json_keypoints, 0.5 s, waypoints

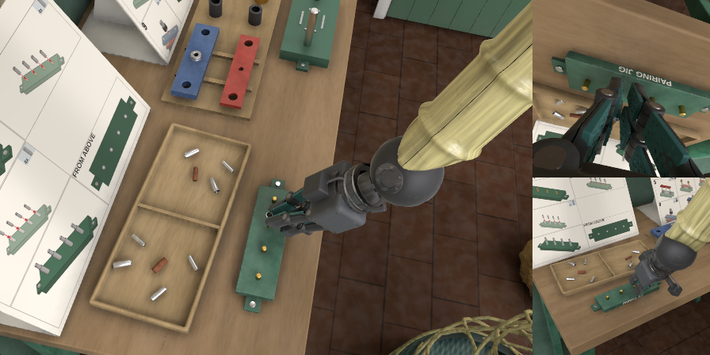R 645 80 53, 51 19 -84, -33 94 1, 9. Camera 555 418 755, 19 -47 -86, -86 -50 9
{"arm": {"points": [583.2, 57.3, 154.0, 649.6, 66.0, 53.3, 639.8, 93.6, 53.5]}}

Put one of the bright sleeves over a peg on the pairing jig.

{"arm": {"points": [582.7, 57.9, 151.8, 647.9, 70.5, 51.4, 641.4, 89.5, 51.6]}}
